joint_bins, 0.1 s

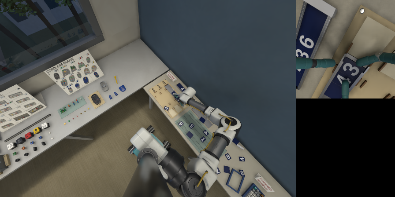R joints 81 8 -120 88 72 -50 -79, 562 107 -10, 12 15 -98, -98 20 -9, 46, tips 0 -29 167, 26 15 168, -26 14 167. Torso joints 453. Base. Camera 21 35 1144, 26 25 -93, 69 -72 0

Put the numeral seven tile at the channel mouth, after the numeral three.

129 129 128 130 126 126 132 67 128 128 128 128 128 128 128 128 128 128 128 128 128
